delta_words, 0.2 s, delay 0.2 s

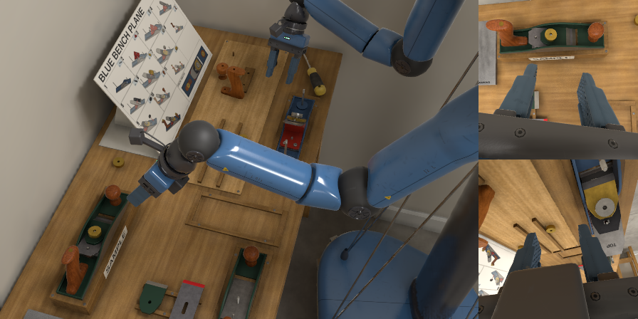R 106 1139 1145, -23 86 -45, 89 0 -45, 48. L -201 1016 690, -57 82 8, 43 21 88, 50. Base. Camera 1269, 0 80 60, 100 0 0

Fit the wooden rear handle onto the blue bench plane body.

R left 64 up 37 away 35 tipaway 22 ccw 36 tipleft 15 L right 0 B500500500
